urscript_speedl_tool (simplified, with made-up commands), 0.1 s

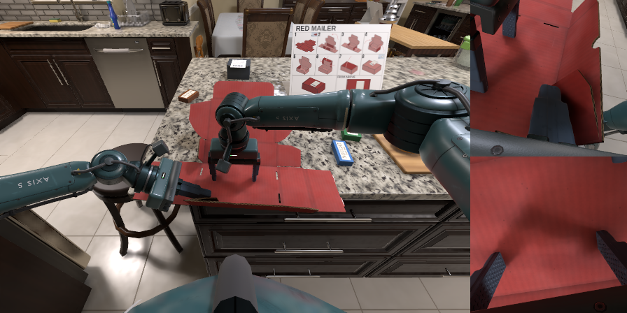R -3 418 369, 0 100 5, -100 0 2, 100. L -72 395 290, 88 48 3, 3 1 -100, 0. Base. Head 0 43. Camera 1348, 0 68 73, 100 0 0

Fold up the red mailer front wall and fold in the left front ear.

right: speedl(in_tool([0.000, 0.000, 0.000, 0.00, 0.00, 0.00]), a=5)
right: rq_move(24)
left: speedl(in_tool([-0.031, -0.012, -0.066, 0.00, 0.00, 0.00]), a=5)
left: rq_move(255)
set_base([0.000, 0.000, 0.00])
set_head([0.00, 0.00])
